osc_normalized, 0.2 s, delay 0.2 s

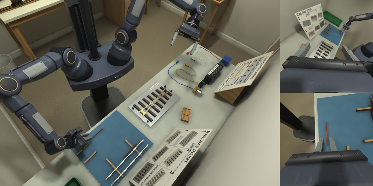R 453 -261 64, -17 60 -78, 96 26 0, 18. L 378 377 407, 47 -71 -52, -74 -64 20, 110. Base. Camera 842 -231 1015, -44 34 -83, 52 85 7

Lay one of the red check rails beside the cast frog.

[-0.011, 0.040, -0.082, 0.000, 0.000, 0.000, 0.67, 0.000, 0.000, 0.000, 0.000, 0.000, 0.000, -1.00, 0.000, 0.000, 0.000]
